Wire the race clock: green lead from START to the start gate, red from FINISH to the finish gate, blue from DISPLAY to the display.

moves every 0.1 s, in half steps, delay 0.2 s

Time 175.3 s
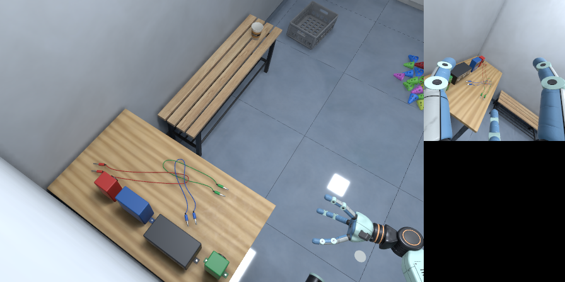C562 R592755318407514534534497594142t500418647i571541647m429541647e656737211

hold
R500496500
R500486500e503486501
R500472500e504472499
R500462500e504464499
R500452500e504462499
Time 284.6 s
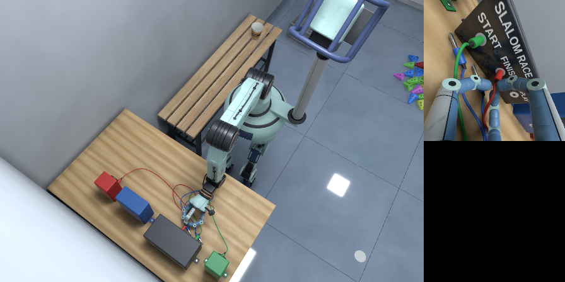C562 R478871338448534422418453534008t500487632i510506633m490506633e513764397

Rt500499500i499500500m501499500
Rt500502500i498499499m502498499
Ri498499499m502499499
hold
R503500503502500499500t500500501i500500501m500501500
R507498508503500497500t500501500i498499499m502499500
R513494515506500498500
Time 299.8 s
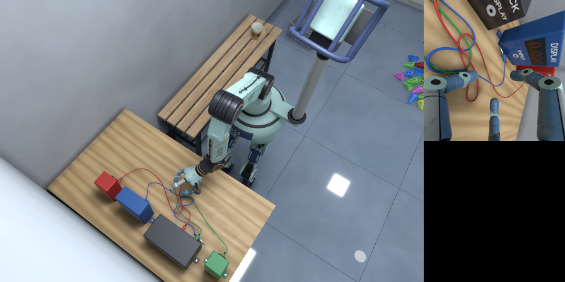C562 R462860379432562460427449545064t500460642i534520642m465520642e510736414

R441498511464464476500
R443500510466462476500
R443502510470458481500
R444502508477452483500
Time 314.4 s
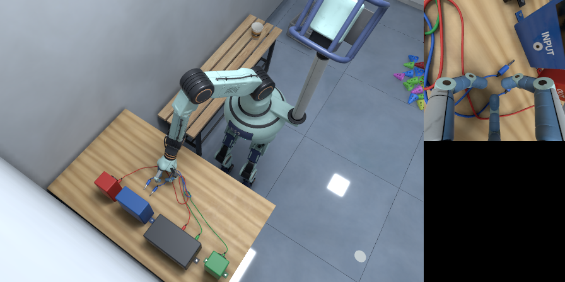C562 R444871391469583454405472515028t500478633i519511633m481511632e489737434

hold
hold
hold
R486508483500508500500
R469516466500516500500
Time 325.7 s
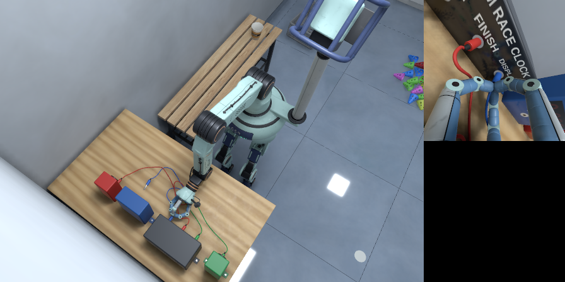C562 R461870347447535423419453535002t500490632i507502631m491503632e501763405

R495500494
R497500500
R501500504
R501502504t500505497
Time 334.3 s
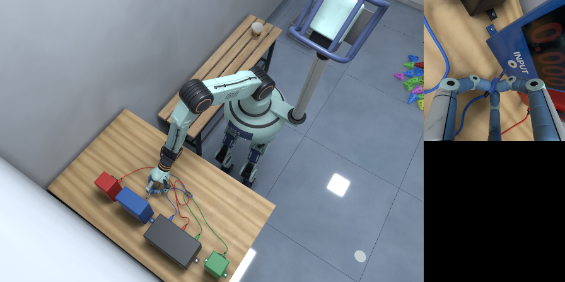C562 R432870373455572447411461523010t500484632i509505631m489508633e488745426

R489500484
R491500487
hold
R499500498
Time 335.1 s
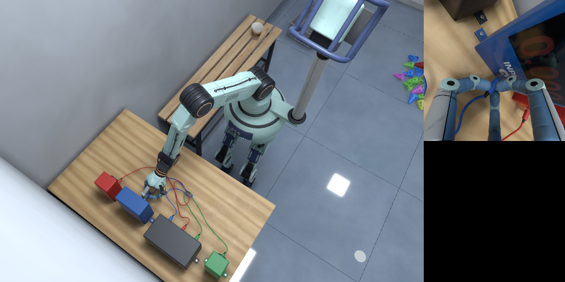C562 R429870369453571448412460524011t500485632i510505632m489507633e489747425

R494498490m510489490
R491500487498500501500t500510493i497498499m511488489
R491500487488500508500t500511493i496498499m513488488
R492500488479498515500t500512491i496498499m514489487
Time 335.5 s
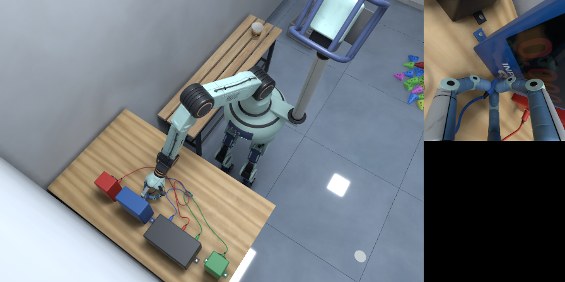C562 R428870368454572448411461524010t500484632i508505630m487506633e489748424

R492500491484500511500t499512492i497498500
Ri498499500
Ri499499500
hold
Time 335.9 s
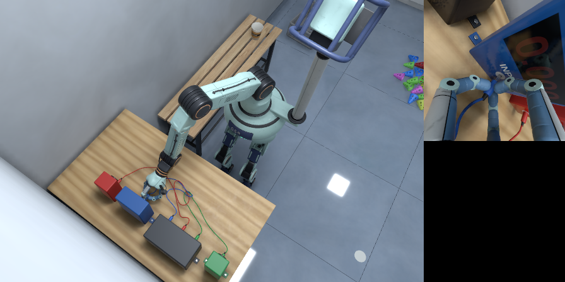C562 R427869367449563441414458529009t500484632i507504630m487505632e487751424

hold
R496500495503498503500t499512491i500499501
R497500500504496505500
R500500500
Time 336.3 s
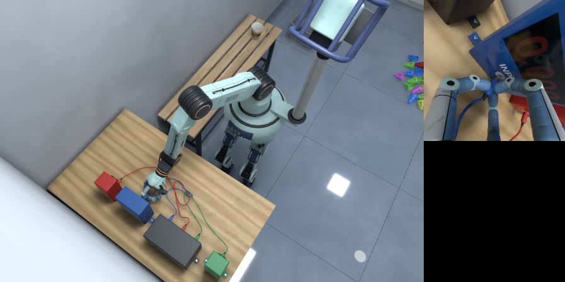C562 R427869368449563442414457528009t500484632i507504630m487505632e487751424

R501500502
R499500498i500500502
R496500493502500499500t499511492m512489489
R494498490t500509493i501501502m511490490
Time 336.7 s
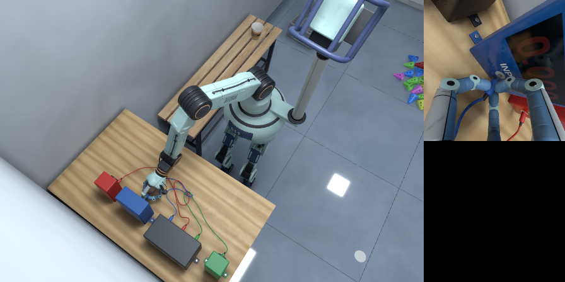C562 R427869368449563442414456526009t500485632i508504630m488506632e487751424

R491498487498500501500t499511492i500500502m512489489
R490500485491500508500t499512491i498499500m513489487
R492500488482500513500i497498499m514488487
hold
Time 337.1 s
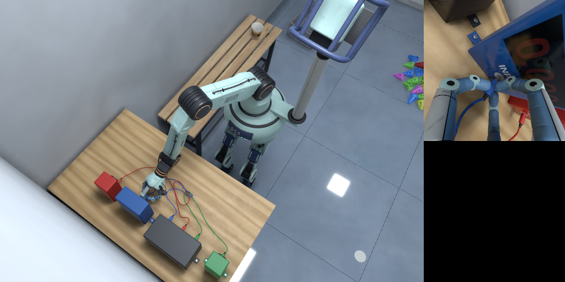C562 R426870366448561440415455527010t500485632i509505632m487506632e487752424

R496498493495500504500
hold
hold
R499500498500500500500
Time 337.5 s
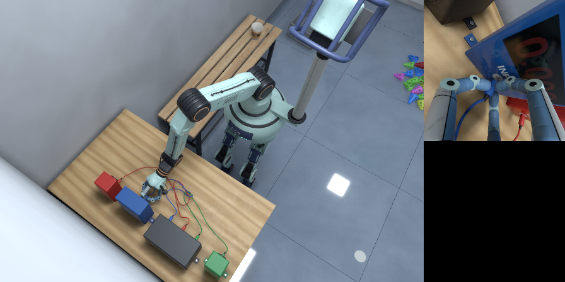C562 R426869366446556437417453530010t500485632i509505632m487506632e486754424

hold
hold
hold
R500500500
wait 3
R497500497494500505500t500508494i498499499m510491492
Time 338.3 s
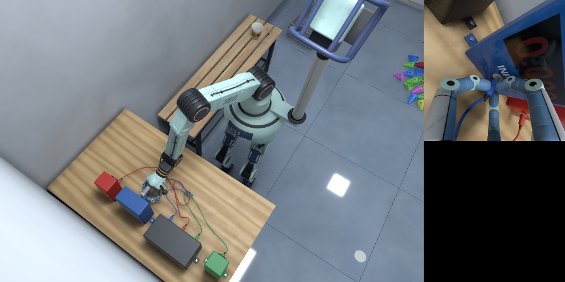C562 R426870366446556437417453530010t500485632i509505632m488506632e486754424

R497498497485500510500t500503499i499500500m503497498
R501500502482498510500t500499500i501501500m499501500
R508502512484494506500t500497500i503502500m497501500
R511506519485492505500
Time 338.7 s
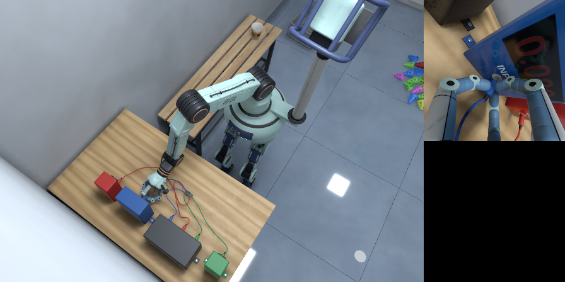C562 R426869366444548432419452533011t500484632i508505632m487507632e484757424

R514508522484492506500
R515506521484494506500i502501500
R513504518485494505500t500501500i504502500m500501500
R506502510i503502501
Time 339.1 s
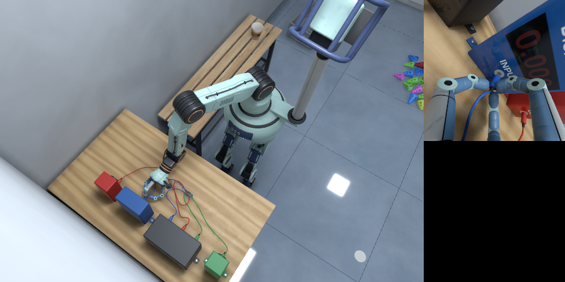C562 R429870371446538425419453534016t500481632i511506632m485507632e480762427

R502502506497498503500t500502501
hold
Rt500506500i496498500m504498500
hold
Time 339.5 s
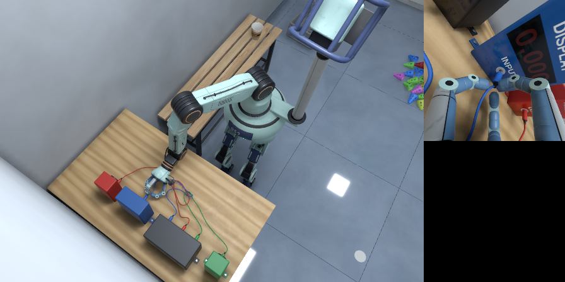C562 R430870372447534422419453534018t500483633i514508633m485508632e478764428

Rt500505500i496497500
Rt500505500i496497500m504498500
Ri496497500m504498500
Rt500502500i495498500
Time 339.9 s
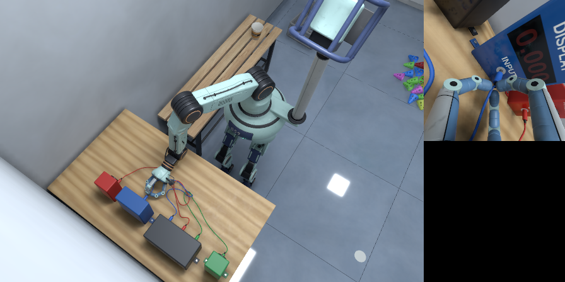C562 R431870372447534422419453534008t500488633i510505633m489506632e478764428

Rt500499500i495498500m504498501
Ri500500499m504498500
Rm504498500
Ri500501499m505497500
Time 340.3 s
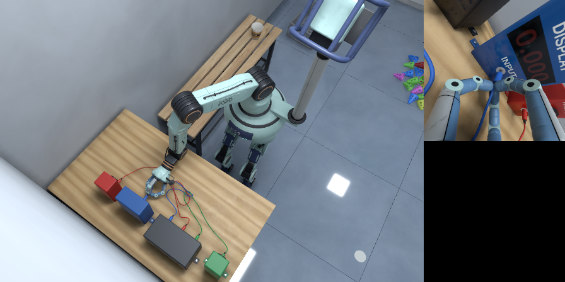C562 R431870372447534422419453535003t500488633i507503634m493504633e478764428

hold
Rm505497500
Rm506498499
Rt500506496i494497496m507497495
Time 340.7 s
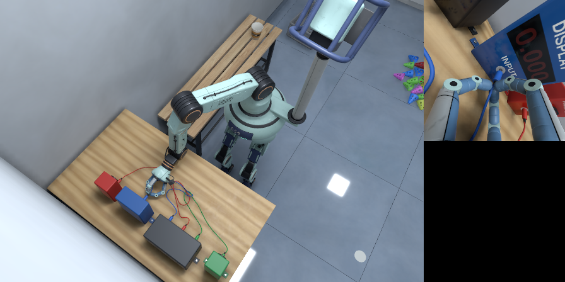C562 R431870373447534422419453535003t500487634i508504633m494502634e478764428

Rt500510493i489494491m511495490
Rt500513491i485492487m515492486
R499500496i487493489
R496500493
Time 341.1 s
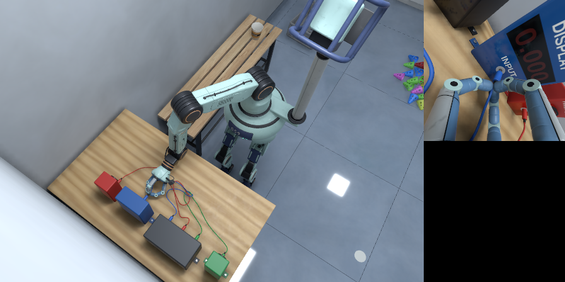C562 R430870372447534422419453535000t500489632i506503631m495502632e478764428

R492500488
R489500484m514493489
R486500478
R482500473
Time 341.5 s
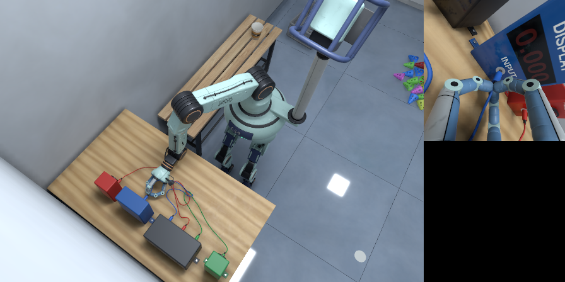C562 R430870372447534422419453535000t500489632i506502631m495502631e478764428

R482502473i488494491m514493490
R485502476
R487502479t500509495i488495492m513493492
Rt500507496i492496495m510495495
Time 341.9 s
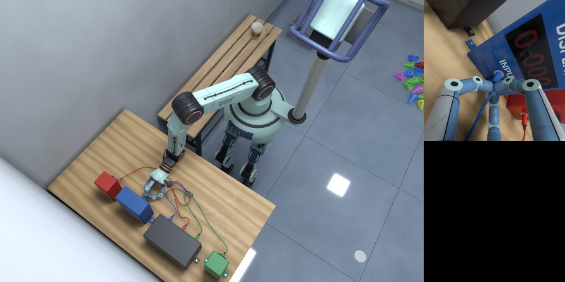C562 R428870369447534422419453535000t500489631i506502630m496502630e479765427

Rt500504498i495498498m506497498
R491502487t500503499i496499499m505498499
R496502493m505498500
R500502497t500504499m506498499
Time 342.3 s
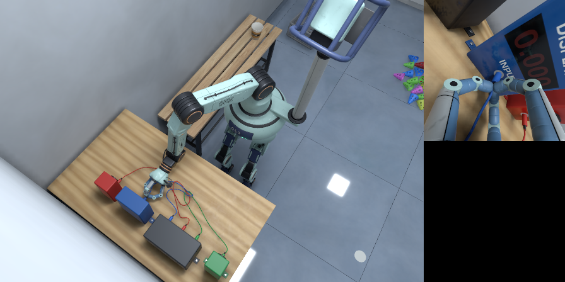C562 R428870369447534422419453535000t500489631i506502630m495502630e479765427

R501502502t500505499i495498498m506497498
R501502502t500505498i494498497m507496497
Ri494497496m507496496
Rt500503498i496498497m505497497
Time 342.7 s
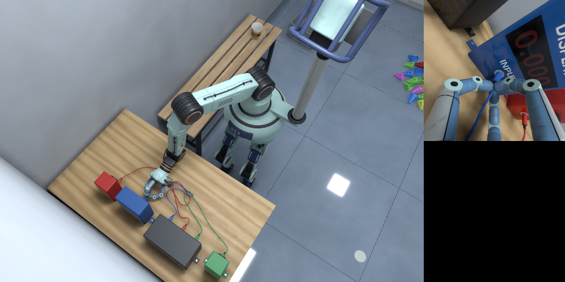C562 R429870370447534422419453534000t500489632i506503632m495503632e479765427

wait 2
Rt500501498i499500498m501499498
Rt500497499i505503499m494503500
Rt500494500i508506501m490506501
Rt500494501i508505501m489506501
hold
Rm497502500
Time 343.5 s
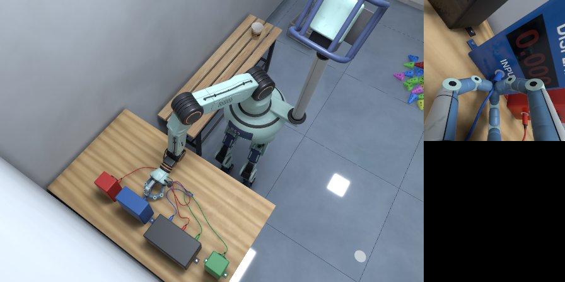C562 R429870370447534422419453534011t500485632i512507632m489506632e479765427

hold
Rt500498500i502501500m498501500
R501500502
R502500506t500496500i503502500m497502500
R506496510
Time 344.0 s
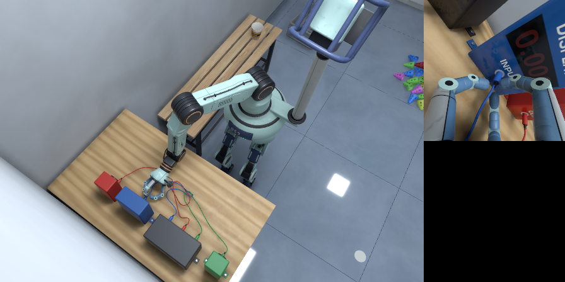C562 R429870370447534422419453534022t500481633i516509633m483509632e479765427

R511492516502500499500t500495500i505503500m496503500
R522482531506500495500t500489501i511506501m490506501
R531470545509500489500
R540454556514500488500i507504501m493504501
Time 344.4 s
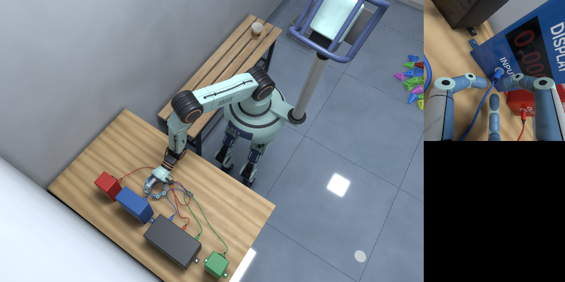C562 R432868374448536423418453534034t500474633i522513633m479513633e479761429

R545444564518500487500t500497500
R543444563516498489500
R540452556515498490500
R531464545512500492500
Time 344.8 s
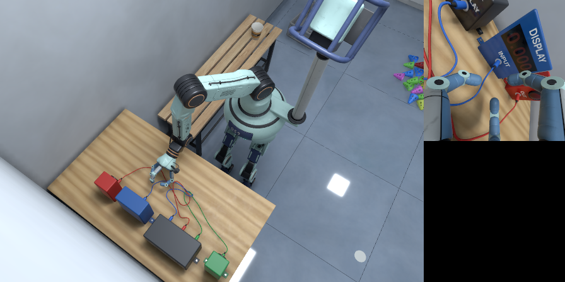C562 R441858388451549428414457529049t500467634i528516634m472516633e484742437

R522474531509500495500
R511486516
hold
hold
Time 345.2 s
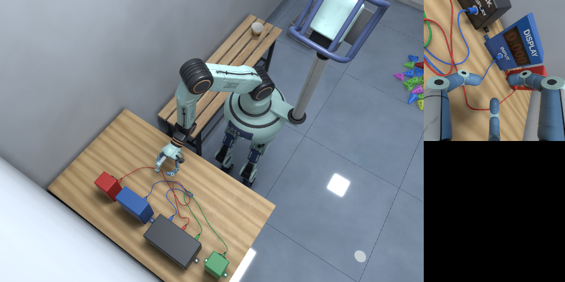C562 R446852395453555431413458526050t500467634i529516634m472516633e488732442

hold
hold
hold
hold
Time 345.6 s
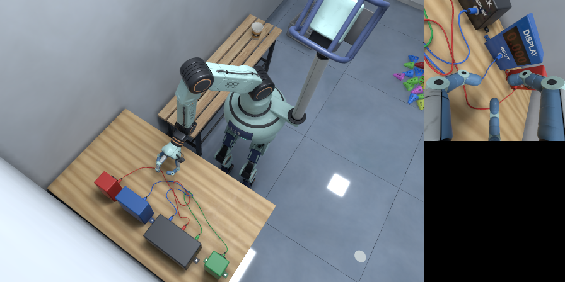C562 R446852395453556431413458526050t500467634i529516634m472516633e489732442

hold
hold
hold
hold
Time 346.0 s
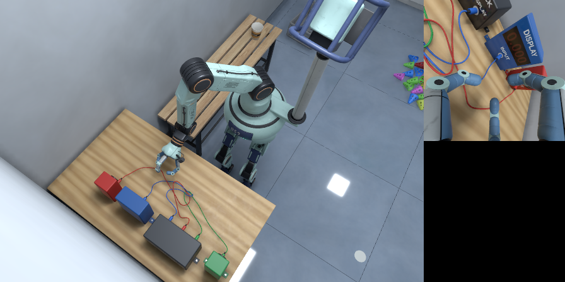C562 R446852395453556431413458526050t500467634i529516634m472516633e489732442

hold
